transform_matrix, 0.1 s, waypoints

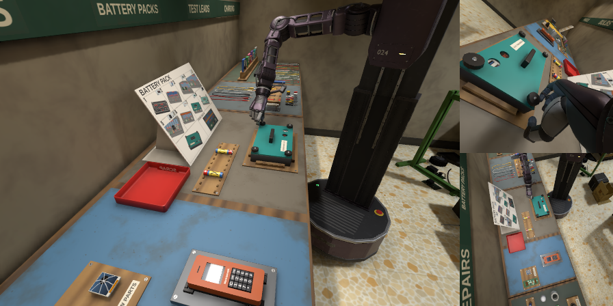R 429 -351 844, 0 0 -100, 95 31 0, 19, tips 14 19 91, 14 65 92, 5 36 62, -8 34 55, -18 33 50. Base. Camera 1176 148 1266, -62 -57 -54, -67 74 -1
matrix: -0.309 0.951 -0.001 0.429 0.951 0.309 -0.003 -0.351 -0.003 -0.002 -1.000 0.844; gripper: 0.019; thumb: 0.014 0.019 0.091; index: 0.014 0.065 0.092; middle: 0.005 0.036 0.062; ring: -0.008 0.034 0.055; little: -0.018 0.033 0.050
base: 0.000 0.000 0.000

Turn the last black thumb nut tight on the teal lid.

matrix: -0.297 0.955 -0.002 0.450 0.955 0.297 0.005 -0.359 0.005 -0.001 -1.000 0.844; gripper: 0.017; index: 0.014 0.060 0.091; ring: -0.008 0.033 0.055
